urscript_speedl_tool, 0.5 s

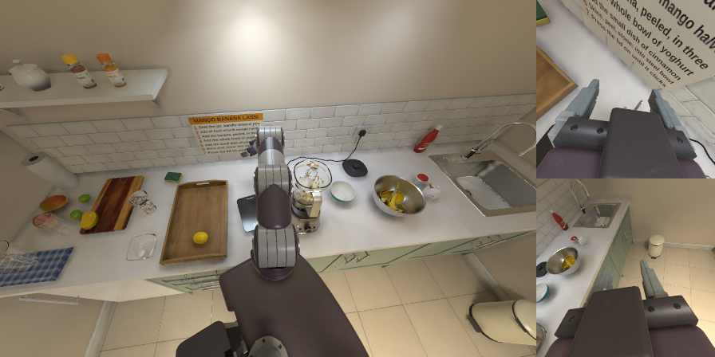R 631 472 -93, 78 47 41, 47 0 -88, 51. L -105 722 775, -47 70 53, 73 -2 68, 90. Base. Head 62 52. Camera 1858, 0 79 62, 100 0 0

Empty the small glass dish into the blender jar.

speedl(in_tool([0.000, 0.002, 0.005, 0.00, 0.00, 0.00]), a=5) # right
rq_move(118) # right
speedl(in_tool([-0.001, 0.003, -0.002, 0.00, 0.00, 0.00]), a=5) # left
rq_move(10) # left
set_base([0.162, -0.066, 0.004])
set_head([0.00, 0.00])
